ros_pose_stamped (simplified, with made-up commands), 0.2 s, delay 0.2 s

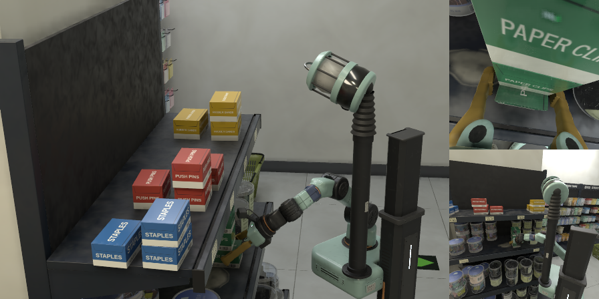R 118 486 797, 56 56 -61, 71 -71 0, 100. Camera -1270 1475 1738, 77 -54 -35, -59 -81 -3
pose: {position: {x: 0.1182, y: 0.4857, z: 0.7971}, orientation: {x: -0.830, y: -0.344, z: -0.406, w: 0.170}}
gripper: {position: 0.0997}

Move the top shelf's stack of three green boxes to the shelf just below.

pose: {position: {x: 0.0786, y: 0.4464, z: 0.8286}, orientation: {x: -0.797, y: -0.414, z: -0.392, w: 0.201}}
